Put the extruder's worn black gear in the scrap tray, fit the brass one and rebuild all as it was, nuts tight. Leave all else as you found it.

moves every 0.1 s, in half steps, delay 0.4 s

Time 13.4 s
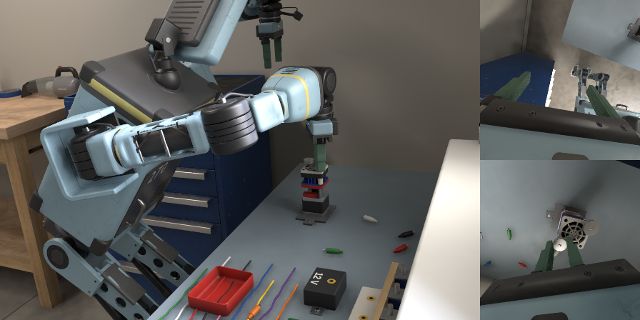C519 R541618554500600500486500599025e489569497 L522568663501600500466500406110e466538711

R500500500500500500500
hold
hold
hold
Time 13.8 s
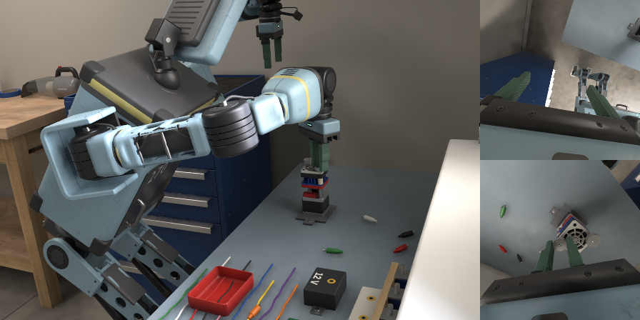C519 R541618554500600500457500590025e489570497 L522568663501600500466500406110e466538711

R502500498500552500510e496486499
R502500498500602500508
R500500498500616500500
R500500500500618500500e494482499
R500500500500618500500
R500498502500618500500
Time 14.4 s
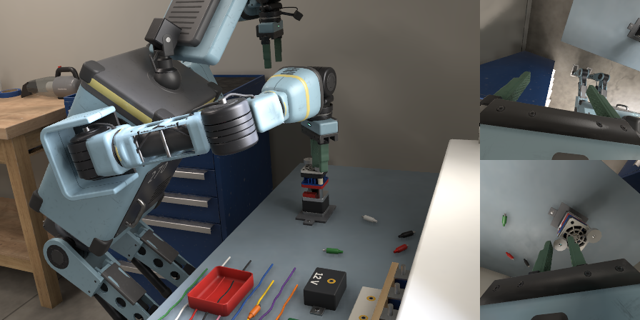C519 R541617553500600500482500598035e489569497 L522568663501600500466500406110e466538711

R500498502500618500500
R500500500500618500500
R498502500500618500500
R498500500500618500500e495480503
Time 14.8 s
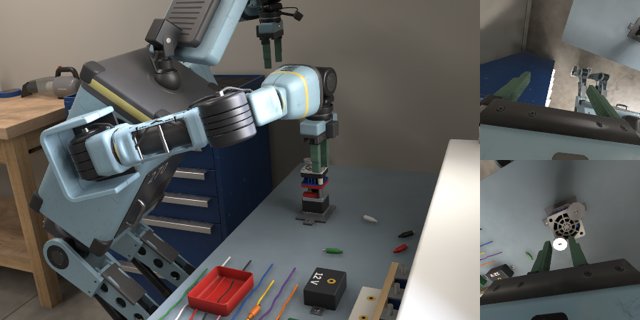C519 R541618553500600500565500576033e488566497 L522568663500600500466500406110e466538711

R500500500500618500500
R500500500500618500500
R500500500500618500500
R500500500500616502500e495476509
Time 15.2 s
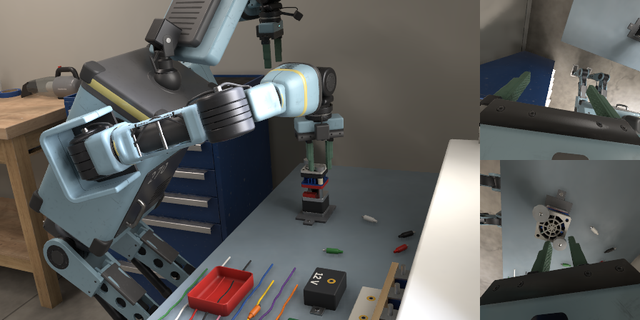C519 R541618554500600500600500497033e488563497 L522568663501600500466500406110e466538711

R500500502500616502500
R500500500498618500500
R500500500498618500500
R500500500500618500500
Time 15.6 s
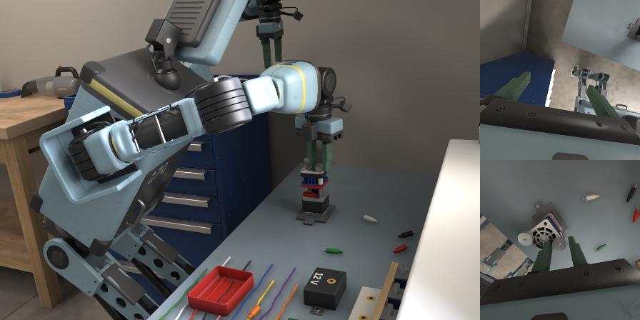C519 R541618553500600500560500420033e487559498 L522568663501600500466500406110e466538711

R500500500500620500500
R500500500500618500500e494474515
R500500500500618500500
R500500500500618500500
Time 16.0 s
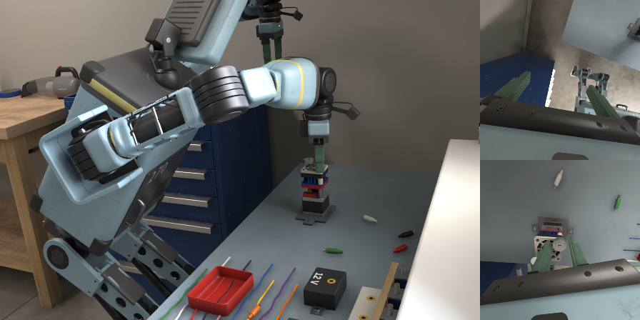C519 R541618554500600500475500403033e486554500 L522568663501600500466500406110e466538711

R500500500500618502500
R500498500500600502487
R500500500500518500500e503506496
R500500500500430498500
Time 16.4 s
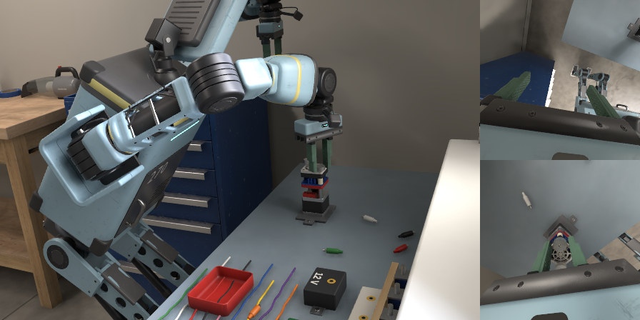C519 R541618554500600500409500460033e484549503 L522568663501600500466500406110e466538711

R500500500500390500500
R500500500500382500500
R500500500500382500494
R500500500500380500500
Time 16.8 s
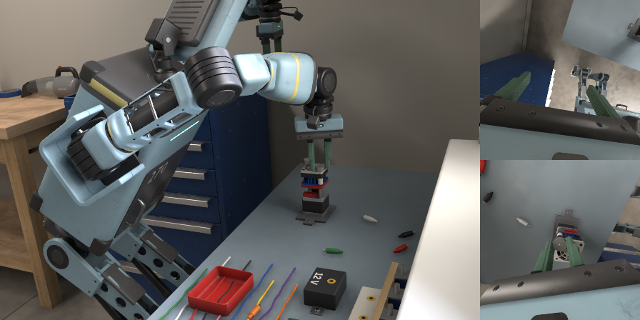C519 R541617554500600500400500496025e483546505 L522568663500600500466500406110e466538711

R500500500502382500500
R500500500502382500500
R500500498502382500500
R500500498502382498500e505516493
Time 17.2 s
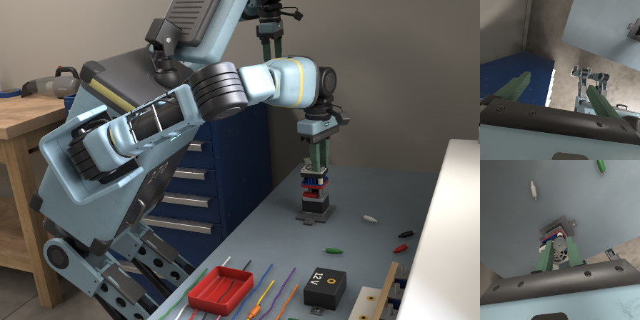C519 R541617554500600500440500420025e485553501 L522568663500600500466500406110e466538711

R500500498502382498500
R500500498500382500500
R500498498500382500500
R500498498500382500500
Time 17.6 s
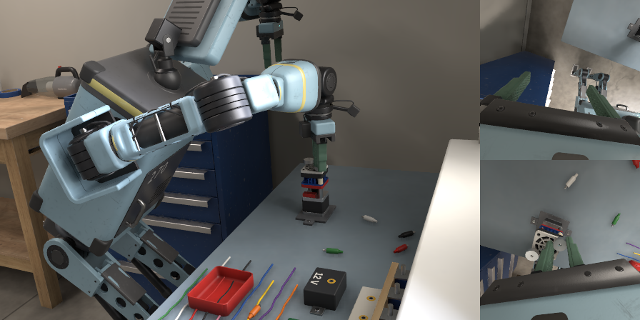C519 R541617554500600500525500403025e487558499 L522568663501600500466500406110e466538711

R500498498500386500500e498502498
R500498498500390500500
R500498498500388500500e502504500
R500498498500384500500
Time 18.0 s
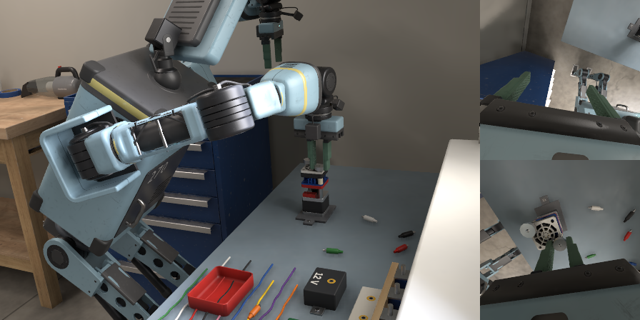C519 R541617554500600500591500459025e488562498 L522568663501600500466500406110e466538711

R500498498500384500500
R500498498500384500500
R500498498502382500500
R500498498502382500500e502510498
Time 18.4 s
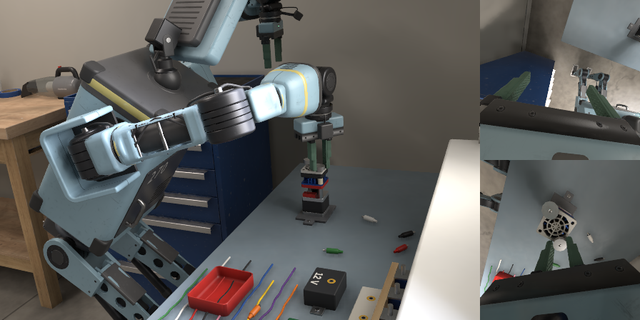C519 R541617554500600500591500542025e488564497 L522568663501600500466500406110e466538711

R500498498500382498500
R500498498500386498500
R500498498500422500500
R500498498500468500500
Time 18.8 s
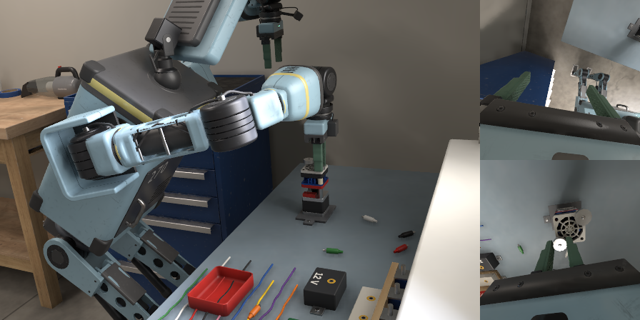C519 R541617554499600500524500597025e489568497 L522568663500600500466500406110e466538711

hold
hold
R500500500500500500500
hold
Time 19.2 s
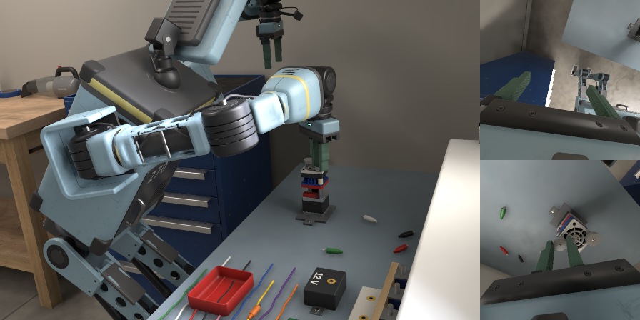C519 R541617554500600500458500591024e489570497 L522568663501600500466500406110e466538711

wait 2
R500500500500510500510
R500500498500550500508e496484499
R500500498500592500500
R500500500500610500500
R500502500500616500500
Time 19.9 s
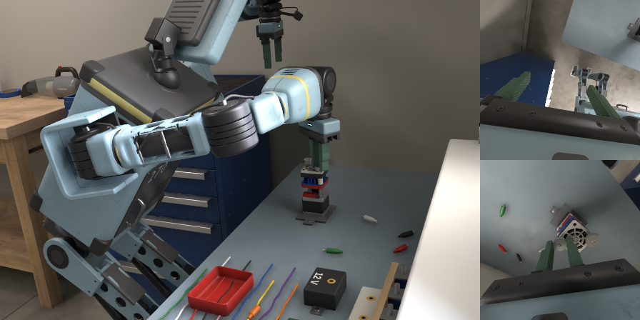C519 R541617554500600500456500590024e489570497 L522568663501600500466500406110e466538711

R500500502500618500500e497484504
R500498502500618500500
R500498500500616500500
R500500500500618500500
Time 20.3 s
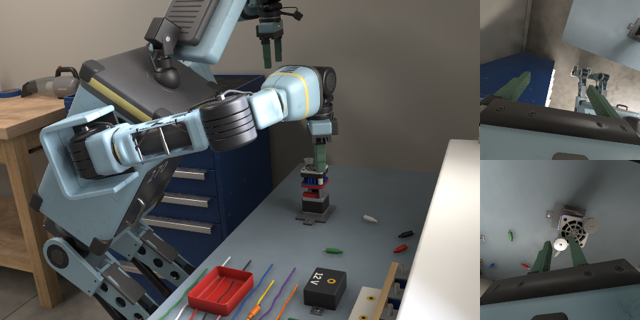C519 R541617554500600500513500599032e489567497 L522568663501600500466500406110e466538711

R500502500500618500500e495482503
R500500500500618500500
R500498502500618500500
R500500500500618500500
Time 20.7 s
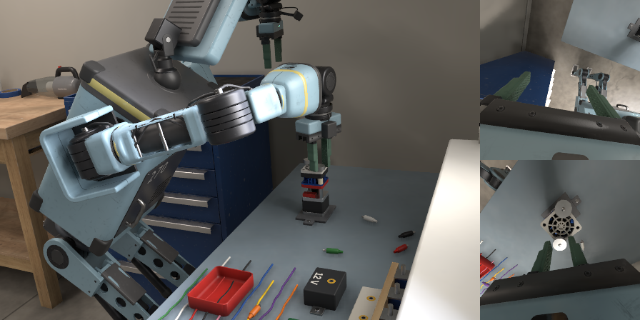C519 R541617554500600500585500552032e488564497 L522568663500600500466500406110e466538711

R500500500500616500500e497480508
R500500500500618500500
R500500500500618500500
R500500500500618500500e493476509
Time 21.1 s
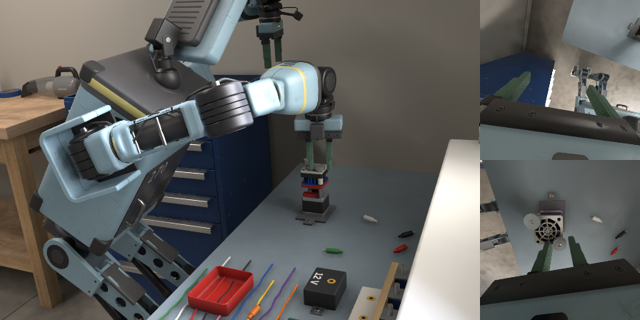C519 R541617554500600500594500465032e487560498 L522568663501600500466500406110e466538711

R500500500500618500500
R498500500500618500500
R500500500500618500500
R500500500500618502500e493474517
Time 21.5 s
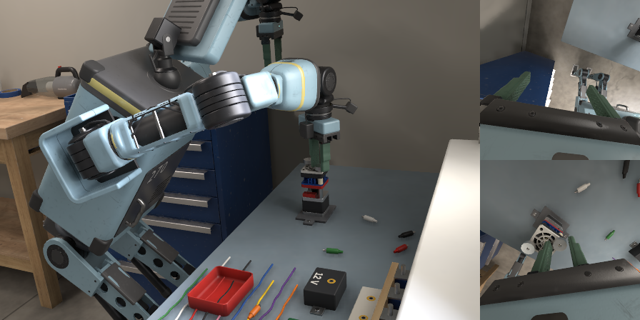C519 R541617554500600500532500405032e486556499 L522568663501600500466500406110e466538711

R500500500500618502500
R500500500500618500500
R500500500500618500500
R500500500498606500487
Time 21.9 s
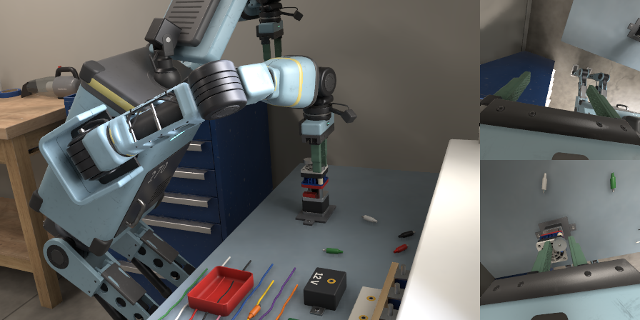C519 R541617554500600500446500416032e485551502 L522568663500600500466500406110e466538711

R500500500500526500500e503506496
R500500500500436500500
R500498500500392500500
R500498500500382500500
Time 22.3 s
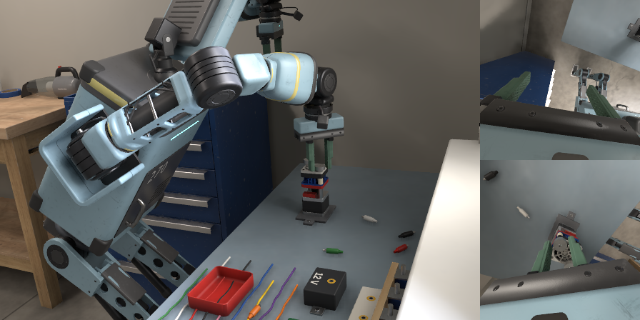C519 R541617554500600500400500490032e483546505 L522568663501600500466500406110e466538711

R500498500502380500500
R500498500502382500500
R500498500500384500500
R500498500500382500500e505518493
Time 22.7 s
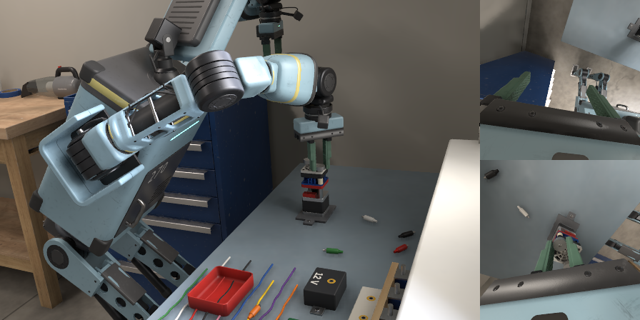C519 R541617554500600500406500467025e484549503 L522568663500600500466500406110e466538711

R500498500500382500500
R500498500502382500500
R500498500502380500500
R500498500502382500500e503514494
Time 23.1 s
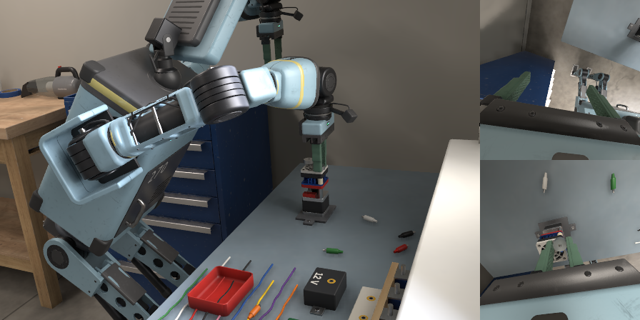C519 R541617554500600500467500406025e486555500 L522568663501600500466500406110e466538711

R500498500502382500500
R500498500502382498500
R500498500502386498500
R500498500500390500500e500502500
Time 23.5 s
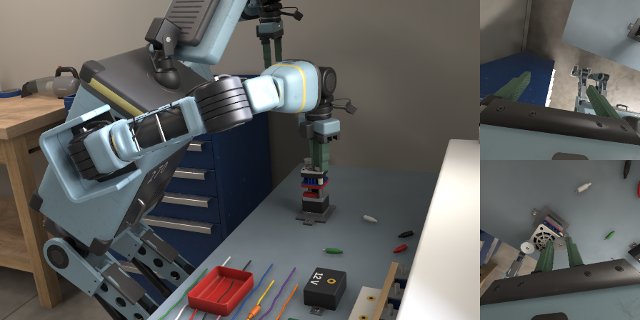C519 R541617554500600500554500416025e487559499 L522568663501600500466500406110e466538711

R500498500500388500500
R500498498500386500500
R500498498500382500500
R502498498500382500500e502506500
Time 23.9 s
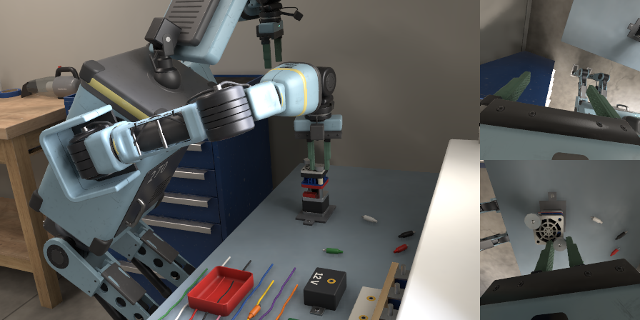C519 R541617554500600500599500488025e488563497 L522568663500600500466500406110e466538711

R502498500500384500500
R502498498500382498500
R502498498500380498500
R502498498500384500500
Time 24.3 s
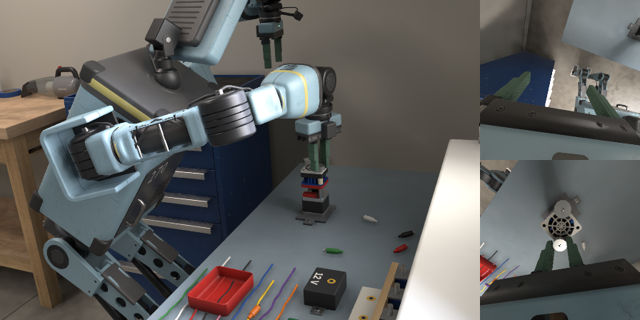C519 R541617554500600500573500568024e488565497 L522568663500600500466500406110e466538711

R502498498500418500500
R502498500500464500500
hold
hold
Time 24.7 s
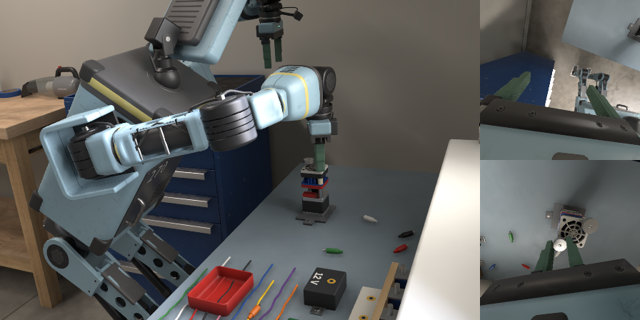C519 R541617554500600500493500600025e489568497 L522568663501600500466500406110e466538711

R502496500500548498510
R500496500500596498508e496482499
R500498500500616500500
R500502500500618500500
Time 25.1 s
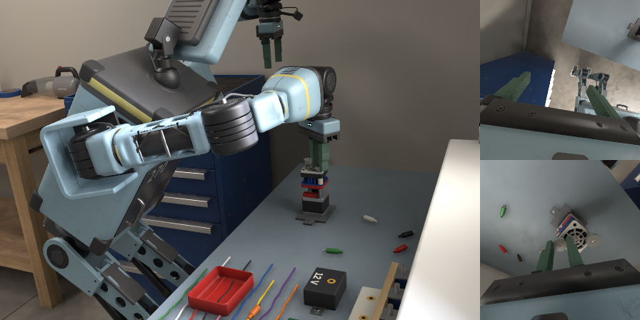C519 R541617554500600500457500590025e489569497 L522568663501600500466500406110e466538711

R500502502500618500500
R498500500500618500500e496482501
R498500500500618500500
R500500500500618500500
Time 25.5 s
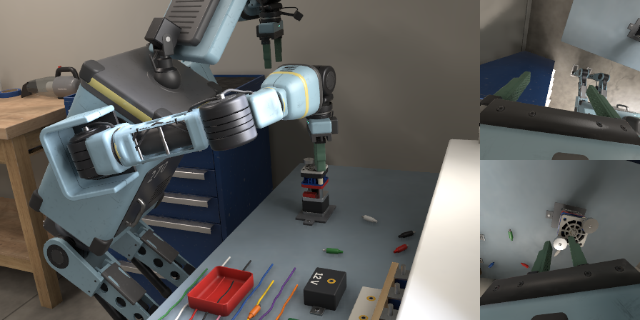C519 R541617554500600500513500599033e489567497 L522568663500600500466500406110e466538711

R500500502502618500500
R500500500500616500500
R500500500500618500500e493476505
R500500500500618500500
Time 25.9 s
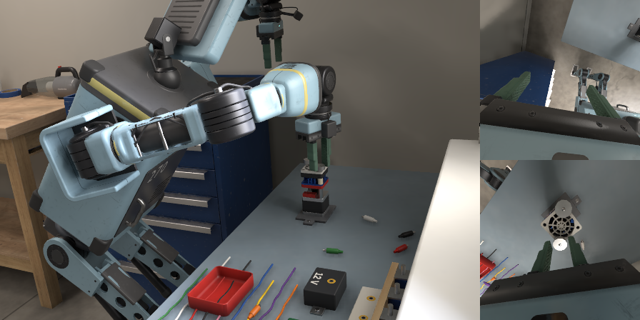C519 R541617554500600500586500552033e488563497 L522568663501600500466500406110e466538711

R500500500500618500500
R500500500500618500500
R500500500500618500500
R500500500500618500500e495478509
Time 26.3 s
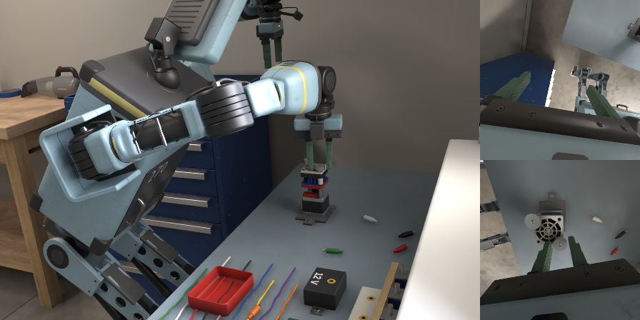C519 R541617554500600500594500465033e487560498 L522568663500600500466500406110e466538711

R500500500500618500500
R500500500500618502500
R500500500500616502500
R500500500500618500500e492472515
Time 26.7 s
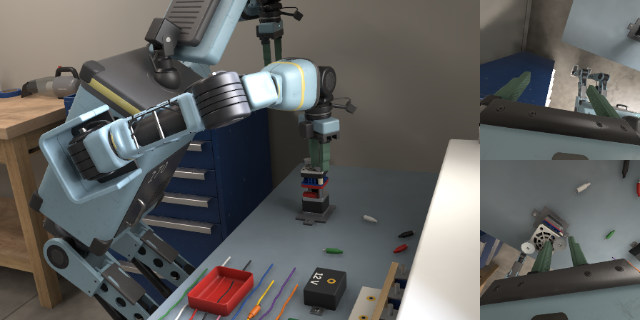C519 R541617554500600500532500405033e486556499 L522568663501600500466500406110e466538711

R500500500500618500500
R498500500500618500500
R500500500500618500500
R500498500500606500487
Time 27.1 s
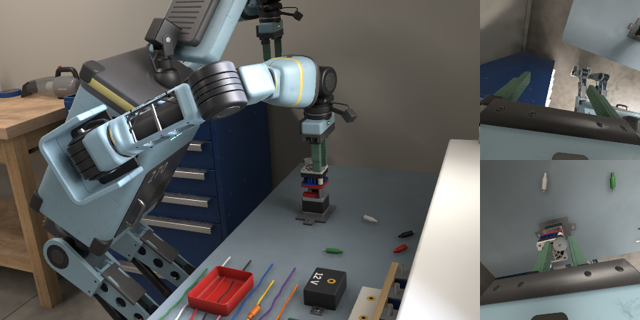C519 R541617554500600500446500416033e485552502 L522568663501600500466500406110e466538711

R500498502500528500500e504506499
R500500500500436500500
R500500500500390500500
R500500500500380500500
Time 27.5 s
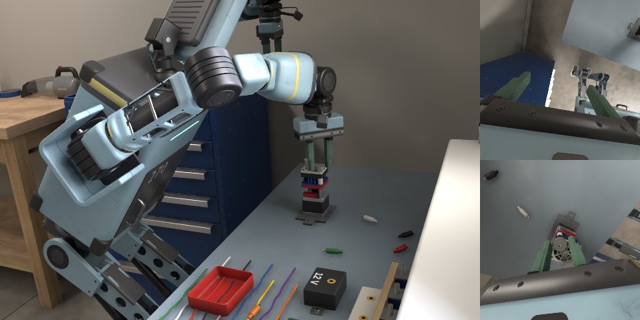C519 R541617554501600500401501490033e483546505 L522568663501600500466500406110e466538711

R500500500500382500500
R500500500500382500500
R500500500500382500500
R500500500500384500500e505518493
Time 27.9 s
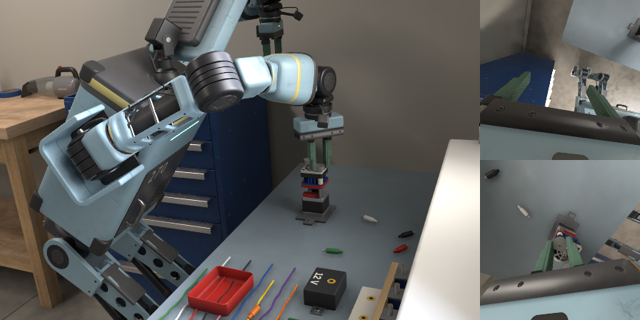C519 R541617554501600500406501466025e484549503 L522568663500600500466500406110e466538711

R500500500500382500500
R500500500500382500500
R500498500500382500500
R500498500502382500500e503514494
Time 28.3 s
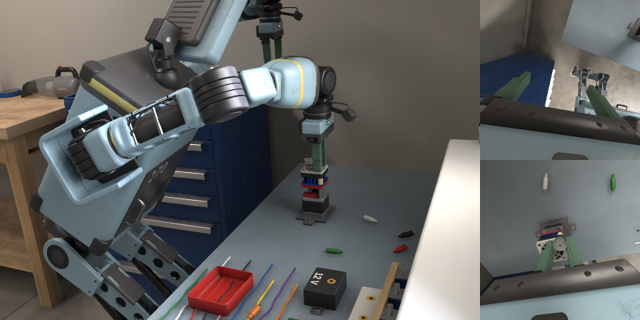C519 R541617554500600500468500405024e486555500 L522568663501600500466500406110e466538711

R500498500502382500500
R500498500500384500500
R500498500500388500500
R500498500500390500500e502504500
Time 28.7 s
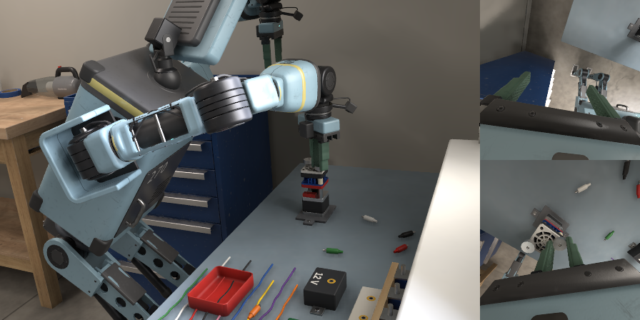C519 R541617554500600500554500416024e487559498 L522568663501600500466500406110e466538711

R500498500500388500500
R500498500500384500500
R500498500502382500500e501510496
R500498500502382500500
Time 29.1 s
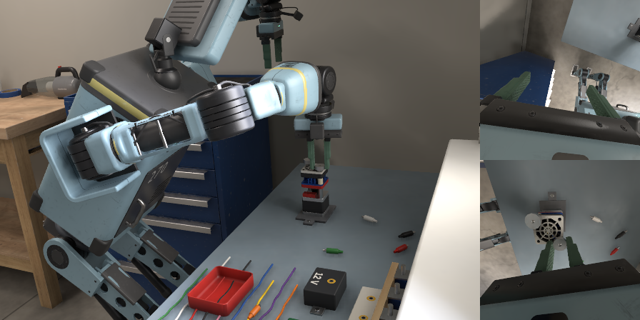C519 R541617554500600500599500487025e488563498 L522568663500600500466500406110e466538711

R500498500500384500500
R500498500500382498500
R500498500500382498500
R500498500500384500500e502508500
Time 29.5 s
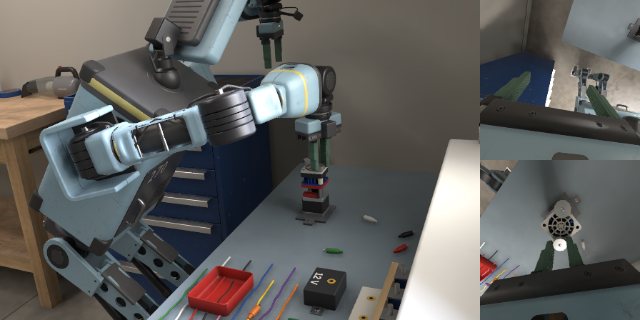C519 R541617554500600500573500568025e488565497 L522568663500600500466500406110e466538711

R500498500500418500500
R500498500500464500500
hold
hold
